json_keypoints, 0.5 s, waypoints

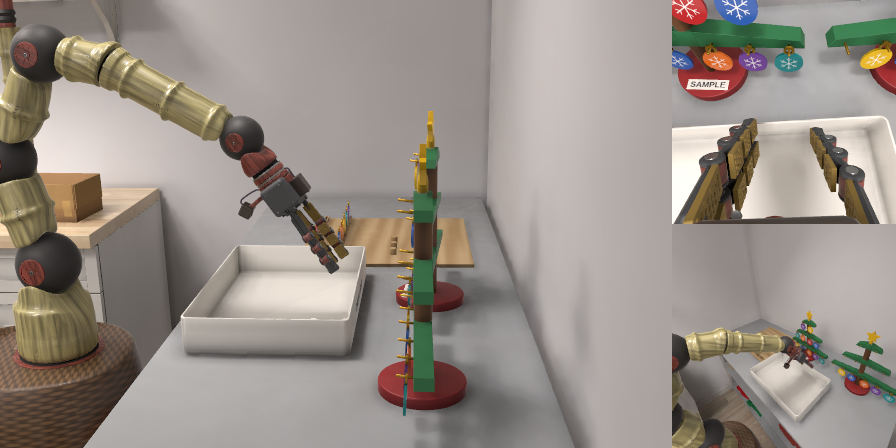R 580 -206 975, 55 -18 -82, -31 -95 1, 56. Base. Camera 351 -1554 1410, 17 95 -26, 98 -18 -3
{"arm": {"points": [514.6, -184.1, 1073.2, 591.9, -169.6, 974.9, 568.7, -242.2, 975.5]}, "base": [0.0, 0.0, 0.000]}

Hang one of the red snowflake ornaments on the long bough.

{"arm": {"points": [502.4, 12.2, 1071.6, 583.7, 27.9, 976.7, 561.4, -45.5, 976.4]}}
